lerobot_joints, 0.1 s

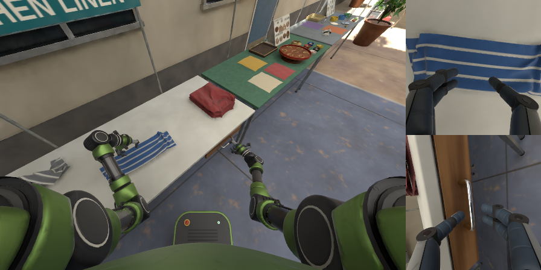R joints 17 8 55 109 -55 50, 633 -222 724, 67 35 -65, -49 -46 -74, 30, tips 0 -24 146, 12 23 147, -12 24 147. L joints 35 9 107 39 -100 101, 500 439 900, 15 14 -98, 62 -78 -1, 55, tips 0 37 146, 12 -35 147, -12 -35 146. Torso joints 625. Base. Head 0 55. Camera 105 0 1620, 57 0 -82, 0 -100 0
{"right_j1.pos": 16.8, "right_j2.pos": 8.5, "right_j3.pos": 55.4, "right_j4.pos": 108.6, "right_j5.pos": -54.8, "right_j6.pos": 50.3, "right_grip.pos": 24, "right_thumb_x.pos": 0.0, "right_thumb_y.pos": -24.3, "right_thumb_z.pos": 145.6, "right_index_x.pos": 11.5, "right_index_y.pos": 22.9, "right_index_z.pos": 146.8, "right_middle_x.pos": -11.5, "right_middle_y.pos": 23.5, "right_middle_z.pos": 146.9, "left_j1.pos": 35.4, "left_j2.pos": 8.8, "left_j3.pos": 107.5, "left_j4.pos": 39.2, "left_j5.pos": -99.6, "left_j6.pos": 101.3, "left_grip.pos": 43, "left_thumb_x.pos": 0.0, "left_thumb_y.pos": 36.6, "left_thumb_z.pos": 145.6, "left_index_x.pos": 11.5, "left_index_y.pos": -34.9, "left_index_z.pos": 146.6, "left_middle_x.pos": -11.5, "left_middle_y.pos": -35.4, "left_middle_z.pos": 146.4, "t1.pos": 625.4, "forward.pos": 0.0, "left.pos": 0.0, "turn_left.pos": 0.0, "pan.pos": 0.0, "tilt.pos": 55.0}

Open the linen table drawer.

{"right_j1.pos": 16.1, "right_j2.pos": 10.3, "right_j3.pos": 51.8, "right_j4.pos": 110.2, "right_j5.pos": -54.7, "right_j6.pos": 48.1, "right_grip.pos": 24, "right_thumb_x.pos": 0.0, "right_thumb_y.pos": -24.6, "right_thumb_z.pos": 145.6, "right_index_x.pos": 11.5, "right_index_y.pos": 23.4, "right_index_z.pos": 146.9, "right_middle_x.pos": -11.5, "right_middle_y.pos": 23.5, "right_middle_z.pos": 147.0, "left_j1.pos": 35.4, "left_j2.pos": 8.8, "left_j3.pos": 107.5, "left_j4.pos": 39.2, "left_j5.pos": -99.6, "left_j6.pos": 101.3, "left_grip.pos": 44, "left_thumb_x.pos": 0.0, "left_thumb_y.pos": 36.2, "left_thumb_z.pos": 145.6, "left_index_x.pos": 11.5, "left_index_y.pos": -35.3, "left_index_z.pos": 146.6, "left_middle_x.pos": -11.5, "left_middle_y.pos": -36.0, "left_middle_z.pos": 146.4, "t1.pos": 625.4, "forward.pos": 0.0, "left.pos": 0.1, "turn_left.pos": 0.0, "pan.pos": 0.0, "tilt.pos": 54.8}
